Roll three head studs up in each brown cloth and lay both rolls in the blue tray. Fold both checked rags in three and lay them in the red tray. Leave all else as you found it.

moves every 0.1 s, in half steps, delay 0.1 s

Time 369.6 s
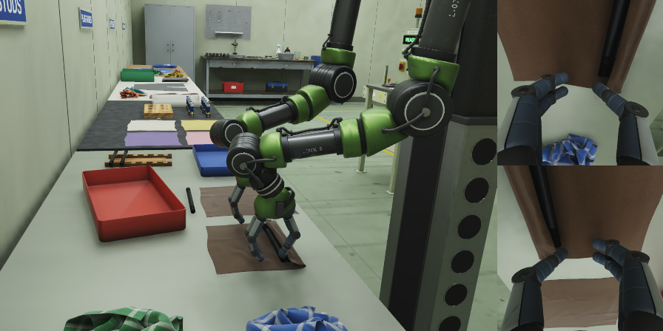C517 R503616516498600499402497478036t500473646i512526647m488526646e557530555 L514616467497600499598503522035t500527645i512475647m488475647e579530453

R480484496497500508500 L482484496497500508500
R482484496497500508500 L482484496497500508500
R482484496497500508500 L484482497497500508500
R484482497499500510500 L484482497499500510500
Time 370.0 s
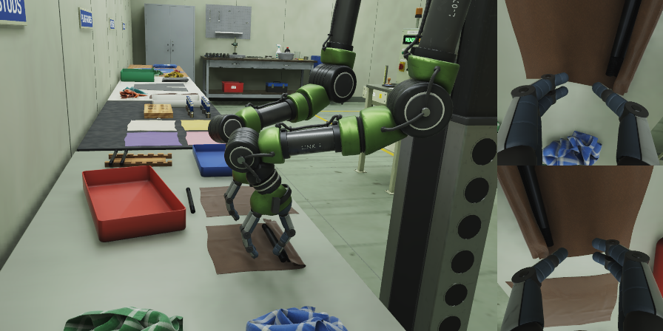C517 R499613516494600498403493478036t500473646i512526647m488526646e557530555 L511613466493600498597507522035t500527645i512475647m488475647e579530453

R486482498499500510500 L486482498499500510500
R486480498499500510500 L487482496499500510500
R489480496497500508500 L489480496497500508500
R492484497498500506500 L491484497498500506500
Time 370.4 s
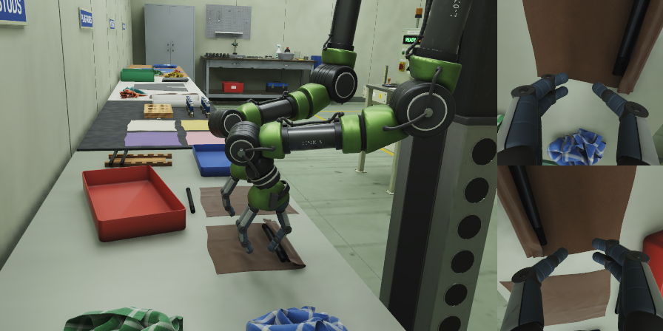C517 R497611515488599498403488478036t500473646i512526647m488526646e558530555 L508611466488599497597512522035t500527645i512475647m488475647e580530453

hold
hold
R500498500
hold
hold
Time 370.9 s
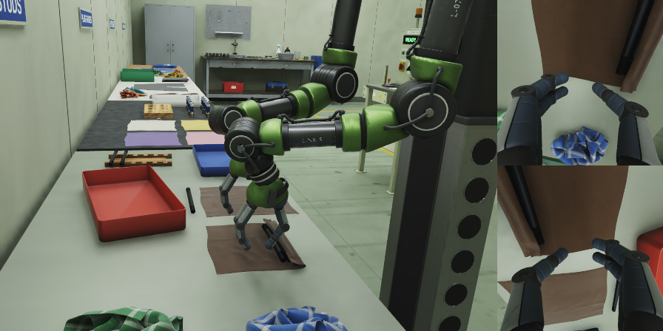C517 R496609515487599497403486478036t500473646i512526647m488526646e558530555 L507609465486599497597514522035t500527645i512475647m488475647e581530453

R492502499 L493504502
R482506496501500498500 L483508501501502498500
R468512494501502496500 L466512499501502496500
R458518493503502492500 L456516498502500494500
R452520493503500492500 L450518498503500492500
